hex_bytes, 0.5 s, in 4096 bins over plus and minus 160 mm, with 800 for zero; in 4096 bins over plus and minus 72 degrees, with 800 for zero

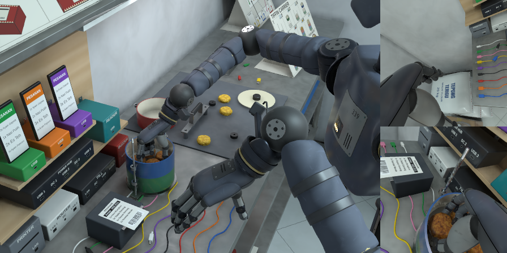R -96 874 1088, 7 96 -26, -97 0 -25, 29, tips 15 16 124, 15 76 125, 6 44 69, -10 41 61, -22 40 55. L 48 598 598, 0 100 0, 100 0 9, 96, tips 15 12 123, 21 -106 124, 4 -106 125, -13 -107 122, -28 -104 102. Base. Camera 973, 1 56 83, 100 -2 0

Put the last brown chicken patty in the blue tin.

7E580186F800800800A627FE7988047F9863808800800800800800800800800800800800800800800800000800800800800800800800800800800800800800800800800800800
